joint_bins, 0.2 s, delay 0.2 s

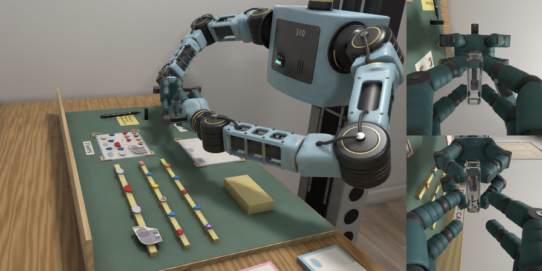R joints 68 74 -100 118 19 35 44, 421 -90 141, 26 97 0, 0 0 100, 28, tips 19 -22 131, 19 22 131, -19 22 131, -19 -22 131. L joints 46 45 -72 109 -25 30 -99, 402 -61 140, 1 -100 0, 0 0 100, 8, tips 19 13 131, 19 -12 131, -19 -12 131, -19 12 131. Torso joints 633. Base. Camera 737 875 451, -36 -85 -37, -93 37 5

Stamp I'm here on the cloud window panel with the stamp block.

129 130 128 127 127 130 129 65 128 128 128 128 128 128 128 128 128 128 128 128 106 120 155 129 90 138 158 0 128 128 128 128 128 128 128 128 128 128 128 128 128 128 128 128
